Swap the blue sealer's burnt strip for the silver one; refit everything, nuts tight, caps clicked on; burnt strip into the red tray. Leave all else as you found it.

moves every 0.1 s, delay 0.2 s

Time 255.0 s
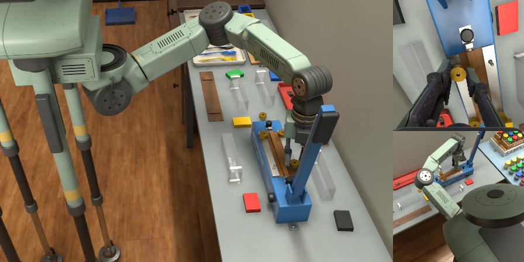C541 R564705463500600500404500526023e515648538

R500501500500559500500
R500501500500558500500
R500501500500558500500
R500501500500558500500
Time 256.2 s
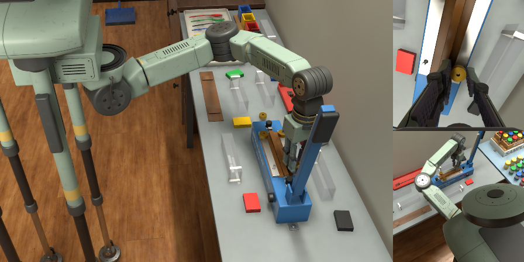C541 R564705462500600500598500521023e518660539

R500501501500560500500
R500501501500558500500e499496501
R500501501500559500500
R500501501500559500500
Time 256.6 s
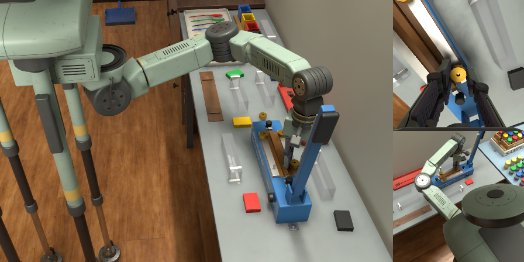C541 R564705462500600500580500440023e519661539

R500501501500559500500
R500501500500559500500e499496500
R500501501500558500500e498491500
R500501501500556500500
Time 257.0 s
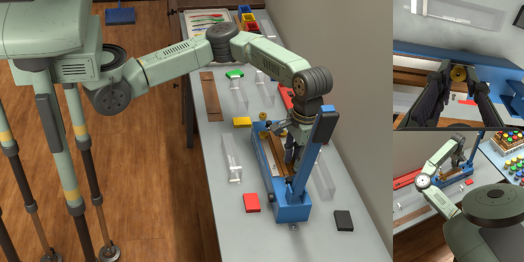C541 R564705462500600500517500401023e519662539

R500501501500551500500
R500501500500542500510
R500501500500526500509
hold
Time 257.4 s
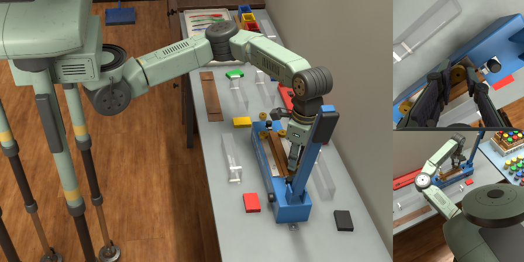C541 R564705462500600500441500419023e519661539

hold
hold
hold
R501500500500476500500
R501500500500452500500
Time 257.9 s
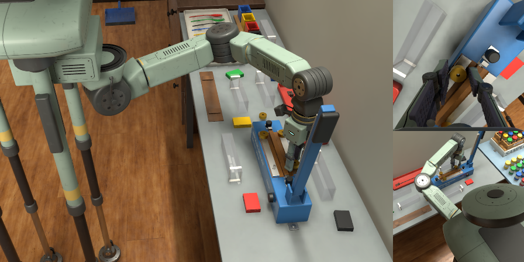C541 R564705463500600500424500434032e519662539

R500500501500440500500
R499500500500440500500
R500500500500439499500
R500500500500439500500
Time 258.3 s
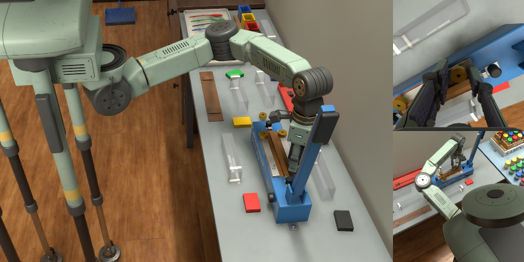C541 R564705463500600500470500405032e518660539

R500500500500438500500
R500500500500438500500
R500500500500439500500
R500499500500439500500
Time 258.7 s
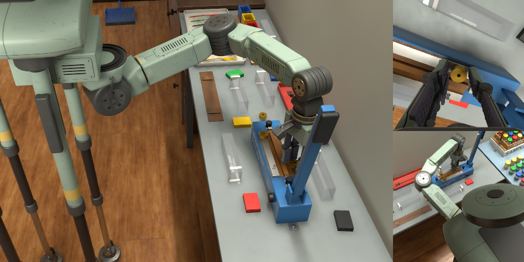C541 R564705463500600500556500417032e517655539

R500499500500438500500
R500500500500439500500
R500500500500438500500e499497500
R500500500500439499500
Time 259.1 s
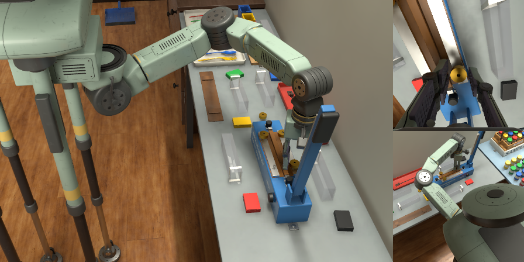C541 R564705463500600500600500503032e515648538

R500500500500439499500e500502501
R500500500500438500500e500503501
R500500500499440500500
R500500500500438500500e501501500
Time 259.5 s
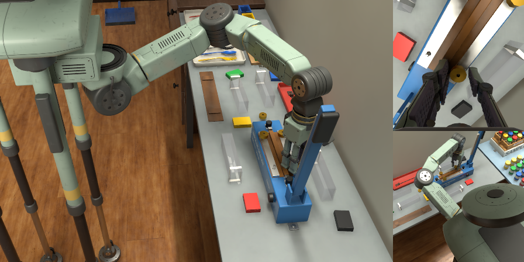C541 R564705463500600500560500580032e515649538

R500499500500439500500
R500501500500439500500e500498499
R500500500500440500500e501502500
R500500500500444500482
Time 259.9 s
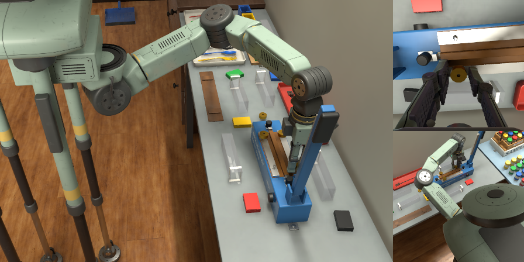C541 R564705463500600500475500597032e515648538

R500500500500465500500
R500500500500486500500
hold
hold
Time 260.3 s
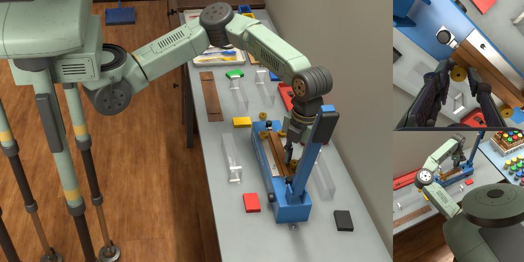C541 R564705463500600500422500562024e515647538

hold
R500500500500504500500
R500500500500522500500
R500500500500541500500
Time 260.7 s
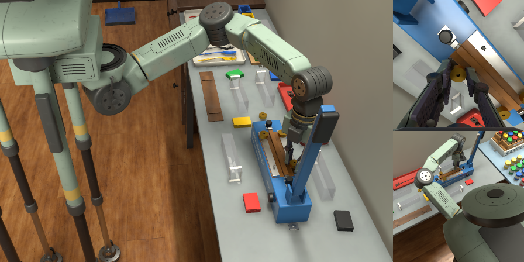C541 R564705463500600500422500562023e515647538

R500500500500554500500
R500500500500559500500
R500500500500560500500
R500500500500561500500e505516500
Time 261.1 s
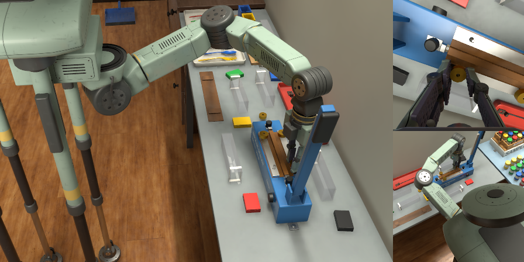C541 R564705463500600500463500593023e516650539

R500500500500562500500
R500500500500562500500
R500500500500562500500
R500500500500560500500
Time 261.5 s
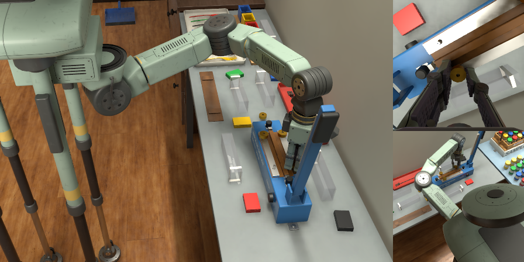C541 R564705463500600500547500588023e517656539

R499500500500560500500
R499500500500562500500
R499500500500561500500e499496500
R499500500500561500500
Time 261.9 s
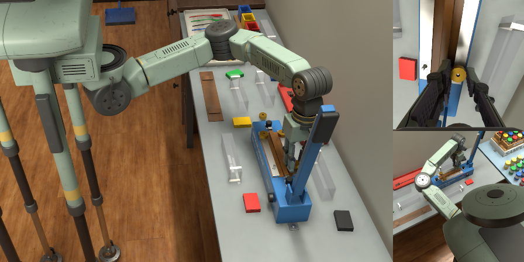C541 R564705463500600500599500517023e518660539

R500500500500561500500
R500499501500561500500
R500500501500560500500e499494500
R500500501500562500500
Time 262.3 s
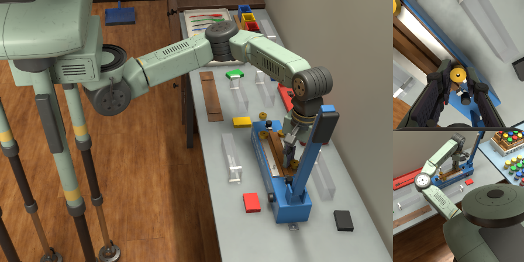C541 R564705462500600500574500433023e519661539

R500500501500561500500
R500500501500561500500
R500500501500557499500
R500500501500551499510
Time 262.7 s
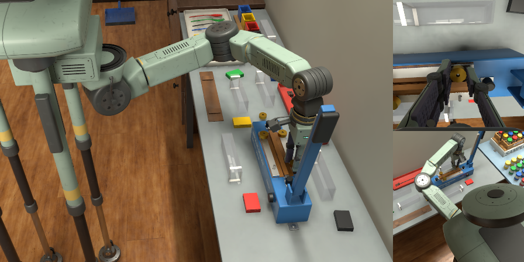C541 R564705462500600500484500401023e519662539

R500499501500531500509
R500500500500512500500
hold
hold
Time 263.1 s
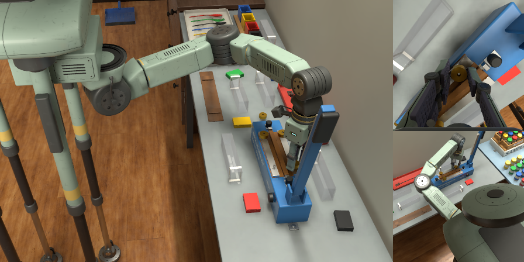C541 R564705463500600500433500426031e519664539

hold
R500500500500476500500
R500500500500451500500
R500500500500441500500
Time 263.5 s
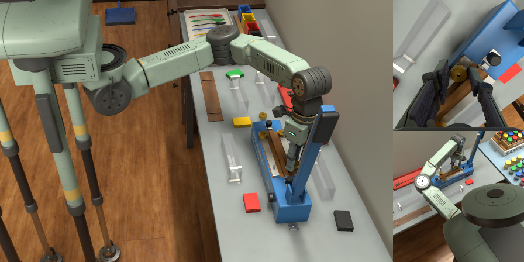C541 R564705463500600500441500419032e519663539

R500499500500440500500
R500500500500439500500
R500500500500439500500
R500500500500438500500
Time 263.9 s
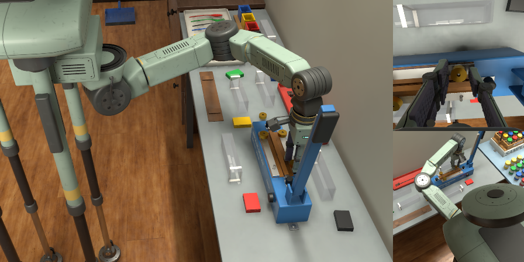C541 R564705463500600500513500401032e519660539

R500500500499438500500
R500500500499439500500
R500500500500439500500
R500500500500438500500
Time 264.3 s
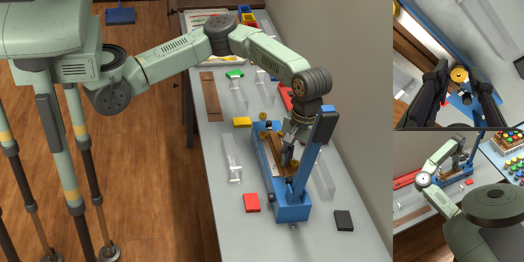C541 R564705463500600500591500458032e517655539

R500499500500439500500
R500499500500439500500
R500500500500440500500
R500500500500440500500e499498500
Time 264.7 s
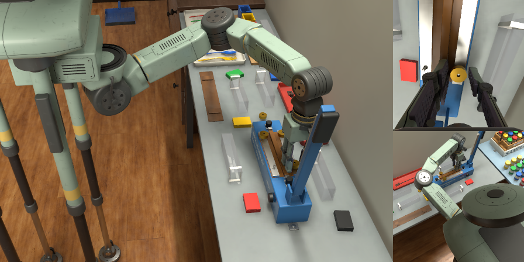C541 R564705463500600500589500546032e515650538

R500500500500439500500
R500500500500439500500e500502501
R500500500500439500500e500502501
R500500500500439500500
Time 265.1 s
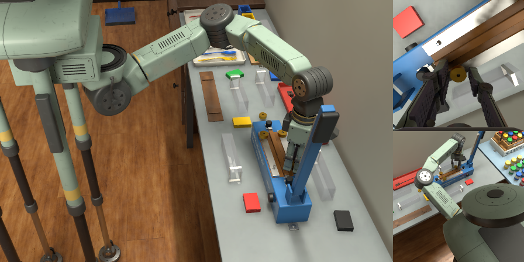C541 R564705463500600500531500595032e515648538

R500500500500439500500e500501501
R500499500500439500500
R500501500500444500482e500501501
R500500500500466500500
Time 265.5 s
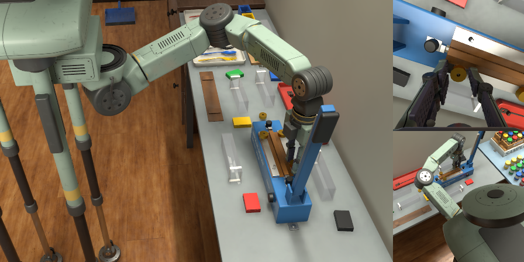C541 R564705463500600500436500577032e515648538

R500500500500487500500
hold
hold
hold
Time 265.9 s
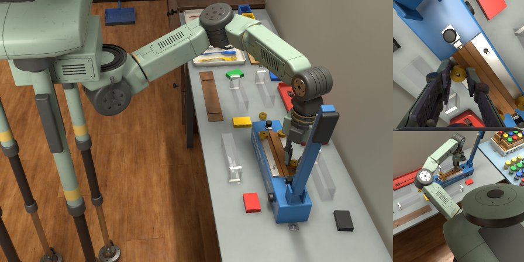C541 R564705463500600500415500553024e515648538

R500500500500504500500
R500500500500522500500
R500500500500541500500
R500500500500554500500e505515502
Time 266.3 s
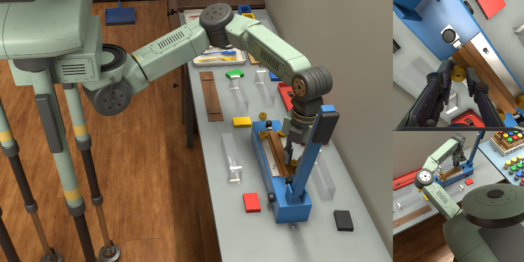C541 R564705463500600500419500558023e515648538

R500500500500559500500
R500500500500561500500
R500500500500560500500
R500500500500561500500
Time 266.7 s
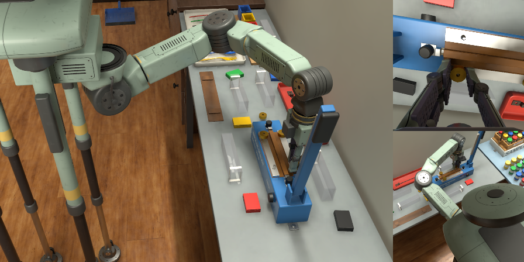C541 R564705463500600500496500600023e517654539

R500500500500560500500
R500500500500560500500
R500500500500562500500
R500500500500562500500
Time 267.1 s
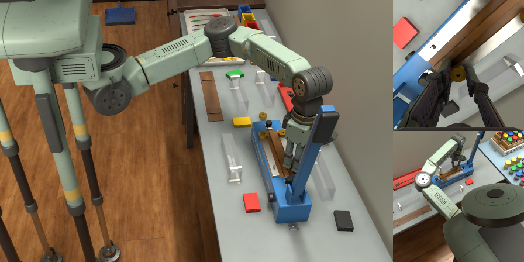C541 R564705463500600500567500574023e518658539

R499500500500562500500e500503501
R499500500500561500500e499497500
R499500500500561500500
R500500500500560500500
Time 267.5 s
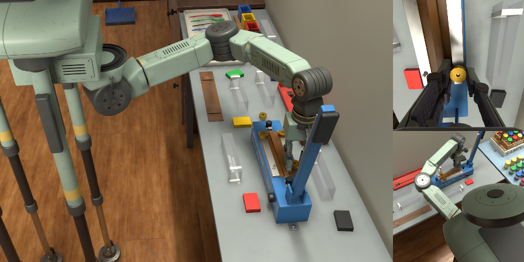C541 R564705463500600500600500493023e519661539

R500500500500562500500e501503500
R500500501500562500500e498495502
R500500501500560500500
R500500501500560500500
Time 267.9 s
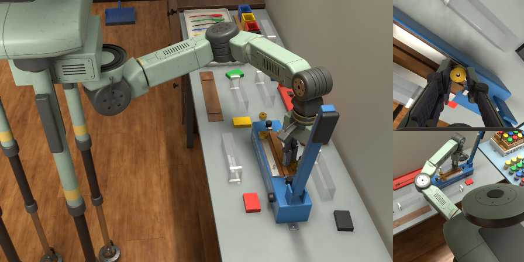C541 R564705462500600500557500418023e519661539

R500500501500560500500
R500500501500558500500
R500500501500551500510
R500500501500531500509
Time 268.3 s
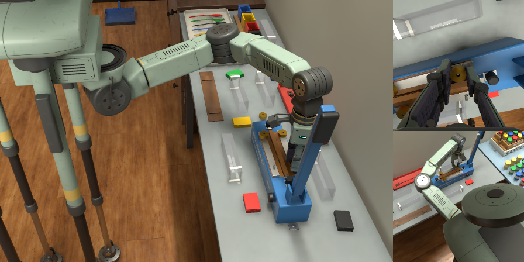C541 R564705462500600500472500404023e519662539

R500500500500512500500
R500500500
hold
hold
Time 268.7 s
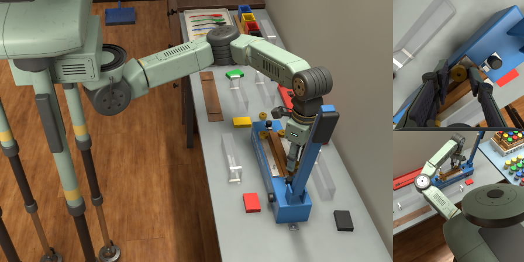C541 R564705463500600500439500421032e519664539

R500500500500476500500e497488501
R500500500500452500500e494477502
R500499500500440500500
R500500500500440500500
R500501500500438500500
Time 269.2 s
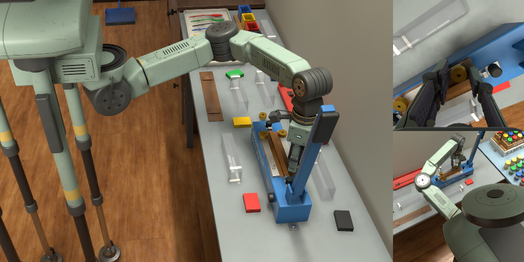C541 R564706463500600500469500405032e518659539

R500500500500438500500
R500499499500438500500e498493499
R500499500500439500500
R500500500500440500500
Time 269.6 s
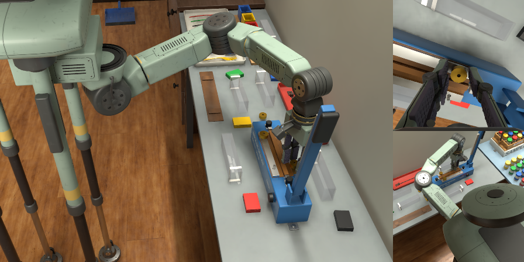C541 R564705463500600500563500423032e517653539

R500500500500440500500
R500500500500440500500
R500500500500438500500e497491499
R500500500500439500500e500500500
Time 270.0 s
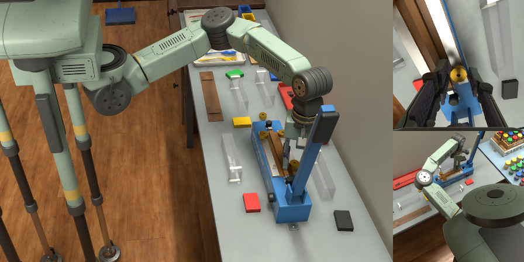C541 R564706463500600500600500501032e515649538

R500500500500439500500e501504501
R500500500500439500500
R500500500500439500500e501503501
R500500500500439500500e501503501
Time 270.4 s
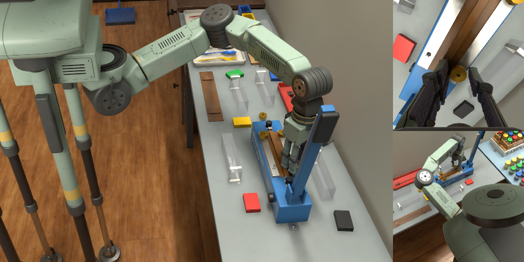C541 R564705463500600500570500571032e515649538

R500501500500440500500
R500500500501438500500e500500500
R500499500500439500500
R500500500500441500500e500501500
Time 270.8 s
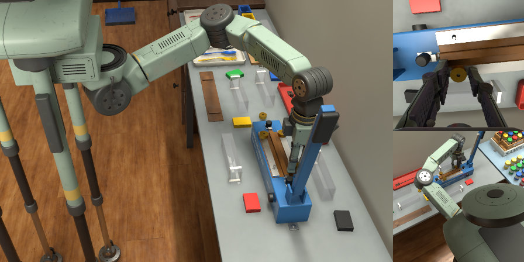C541 R564706463500600500488500599032e515648538

R500500501500444500482e501504501
R500500500500466500500
R500500500500486500500
hold
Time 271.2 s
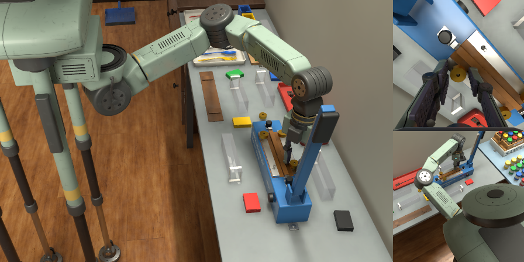C541 R564705463500600500417500556032e515649538

hold
hold
R500500499500504500500
R500500499500522500500
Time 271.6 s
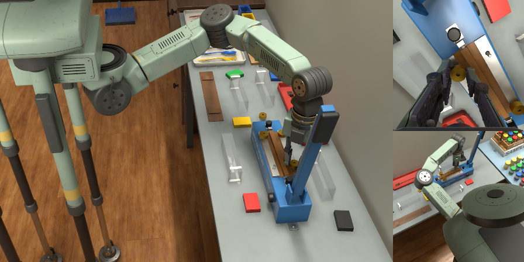C541 R564705463500600500411500545023e515649538

R500500499500542500500
R500500499500554500500
R500500499500559500500
R500500499500562500500
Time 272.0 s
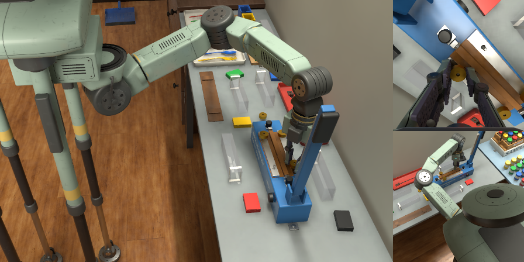C541 R564706463500600500428500570023e516651539

R500500499500562500500
R499500499500562500500e505515499
R499500500500561500500
R499500500500562501500
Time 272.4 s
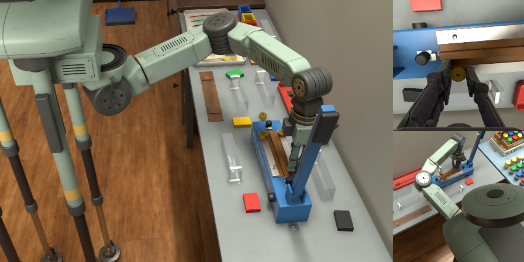C541 R565706463500600500519500598023e518657539

R499500500500562501500
R499500500500561500500
R499500500500562500500e499498501
R499500500500562500500
